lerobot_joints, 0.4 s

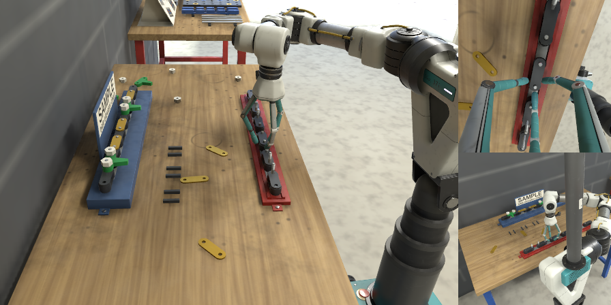R joints 89 62 -76 121 -90 100 83, 418 -224 42, 0 -3 -100, -91 42 -1, 33, tips 0 -22 199, 20 13 200, -19 12 199. Torso joints 272. Base. Camera 713 795 666, -16 -83 -53, -98 17 3
{"j1.pos": 89.0, "j2.pos": 62.1, "j3.pos": -75.6, "j4.pos": 120.8, "j5.pos": -89.9, "j6.pos": 100.3, "j7.pos": 82.8, "grip.pos": 19, "thumb_x.pos": 0.0, "thumb_y.pos": -22.1, "thumb_z.pos": 198.9, "index_x.pos": 20.0, "index_y.pos": 12.9, "index_z.pos": 199.6, "middle_x.pos": -19.0, "middle_y.pos": 11.5, "middle_z.pos": 198.9, "t1.pos": 271.7, "forward.pos": 0.0, "left.pos": 0.0, "turn_left.pos": 0.0}

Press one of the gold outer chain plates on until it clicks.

{"j1.pos": 92.1, "j2.pos": 62.4, "j3.pos": -72.4, "j4.pos": 119.2, "j5.pos": -84.6, "j6.pos": 103.3, "j7.pos": 81.7, "grip.pos": 19, "thumb_x.pos": 0.0, "thumb_y.pos": -23.1, "thumb_z.pos": 198.9, "index_x.pos": 19.7, "index_y.pos": 12.1, "index_z.pos": 199.4, "middle_x.pos": -19.4, "middle_y.pos": 11.6, "middle_z.pos": 199.0, "t1.pos": 271.8, "forward.pos": 0.0, "left.pos": 0.0, "turn_left.pos": 0.0}
